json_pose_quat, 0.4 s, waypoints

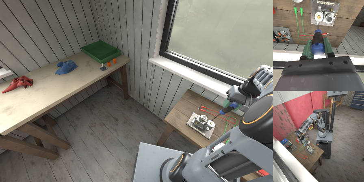R 393 -225 1039, 0 0 -100, 23 97 0, 31. Base. Head 12 49. Camera 15 183 1476, 64 14 -75, 21 -98 0
{"arm": {"position": [0.393, -0.225, 1.039], "rotation": [0.002, -0.116, -0.993, -0.001], "gripper": 0.031}, "base": [0.000, 0.000, 0.000], "head": [0.209, 0.855]}

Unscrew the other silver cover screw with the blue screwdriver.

{"arm": {"position": [0.393, -0.227, 1.035], "rotation": [-0.008, 0.360, -0.933, 0.002], "gripper": 0.022}, "head": [0.204, 0.856]}
